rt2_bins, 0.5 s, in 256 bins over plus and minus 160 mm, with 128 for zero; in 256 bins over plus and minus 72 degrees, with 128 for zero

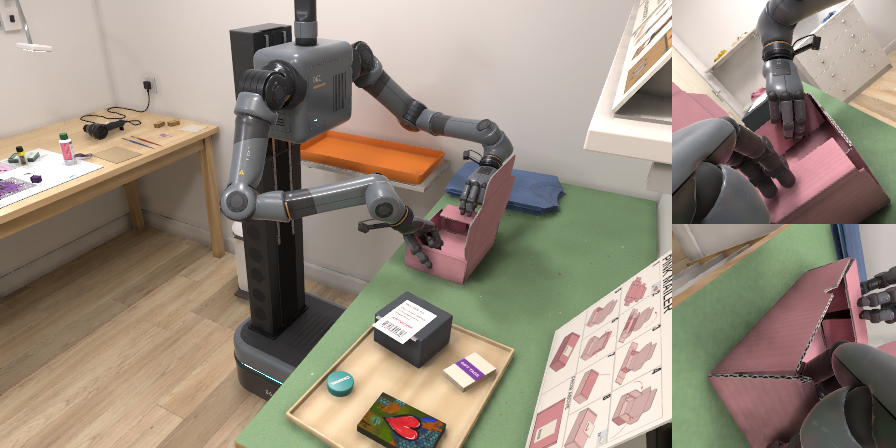R 535 -161 36, 58 -11 -80, 6 99 -9, 17, tips 16 35 123, 26 71 124, 6 67 124, -13 41 63. L 544 93 75, 2 -36 -93, -2 93 -36, 47, tips 17 -15 124, 26 -77 125, 6 -80 125, -13 -40 67. Base. Camera 904 -1202 741, -47 74 -49, 85 53 1

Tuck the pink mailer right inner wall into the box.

0 128 127 130 158 163 135 255 128 131 126 128 127 127 128 127 128 128 131 124 128 128 128 128 128 128 170 128 128 128 128 128 128 128 129 127 128 128 128 128 128 128
